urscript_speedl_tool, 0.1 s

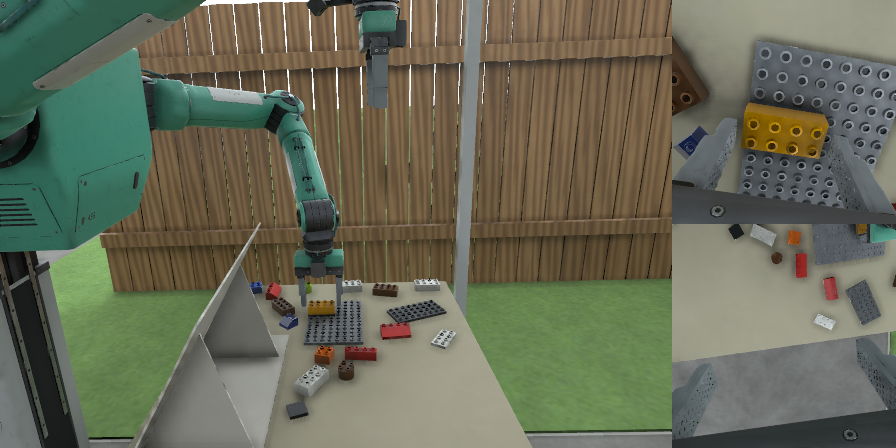R 64 18 738, 0 100 0, 0 0 100, 110. L -51 478 962, 1 100 0, 100 -1 -4, 73. Base. Camera 521, -1 29 96, 100 4 0

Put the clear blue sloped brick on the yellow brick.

speedl(in_tool([0.000, 0.000, 0.000, 0.00, 0.00, 0.00]), a=5) # right
rq_move(0) # right
speedl(in_tool([-0.031, -0.054, -0.058, 0.03, -0.15, 0.64]), a=5) # left
rq_move(87) # left
set_base([0.000, 0.000, 0.00])
